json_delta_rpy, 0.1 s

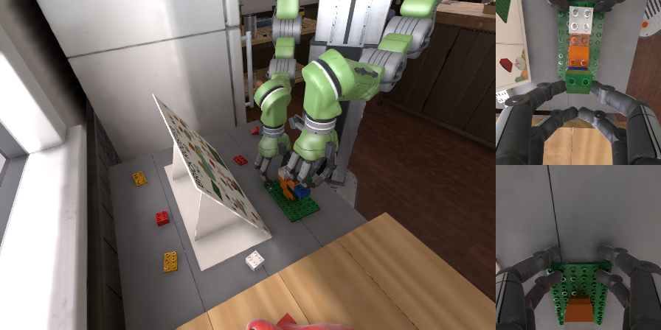R 494 -96 19, 8 8 -99, -76 65 -1, 46, tips 18 -31 147, 18 31 147, -18 30 146, -18 -30 146. L 591 22 130, 0 -1 -100, -78 63 -1, 26, tips 19 20 147, 18 -22 146, -18 -7 142, -18 7 142. Base. Camera 1031 69 559, -67 -33 -66, -39 92 -5

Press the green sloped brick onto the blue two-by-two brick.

{"right": {"grip": 0.36}, "left": {"position": {"x": 0.8, "y": 0.1, "z": -5.8}, "rotation": {"roll": 0.5, "pitch": 0.5, "yaw": 0.0}, "grip": 0.09}}
